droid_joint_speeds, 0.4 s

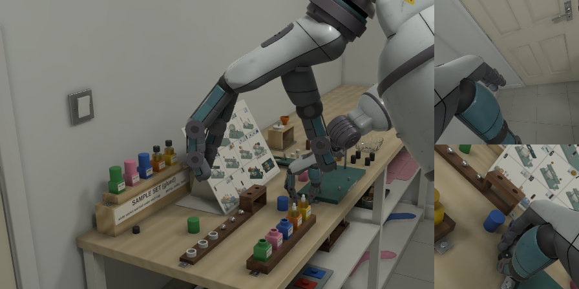R joints 78 105 -75 120 51 -35 56, 525 -607 22, 1 0 -100, 97 -24 1, 14, tips 21 38 154, 34 72 155, 9 73 155. L joints 117 55 -35 99 70 -112 29, 698 398 518, 0 0 -100, -100 0 0, 119, tips 21 14 152, 30 -130 154, 6 -130 154. Torso joints 398. Base. Camera 731 994 733, 4 -95 -31, -100 -3 -3

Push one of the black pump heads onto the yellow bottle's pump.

[0.00, 0.00, 0.00, 0.00, 0.00, 0.00, 0.00, 1.00, 0.002, 0.034, -0.012, -0.002, -0.007, -0.006, 0.000, -0.006, -0.007, 0.00, 0.00, 0.00, 0.00, 0.00, 0.00, 0.00, 0.00, 0.000, 0.000, 0.000, 0.000, 0.000, 0.000, 0.000, 0.000, 0.000, 0.000, 0.000, 0.000, 0.000]
